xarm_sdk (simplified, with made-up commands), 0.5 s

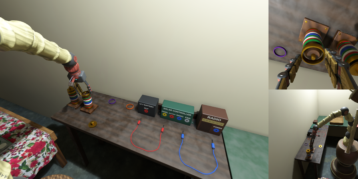R 467 450 163, 23 22 -95, -69 72 0, 59. Camera 197 -314 630, 60 60 -53, 70 -71 -1
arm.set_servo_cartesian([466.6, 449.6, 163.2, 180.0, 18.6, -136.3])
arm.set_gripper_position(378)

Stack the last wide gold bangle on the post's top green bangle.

arm.set_servo_cartesian([466.8, 450.2, 148.6, 180.0, 18.5, -136.3])
arm.set_gripper_position(488)
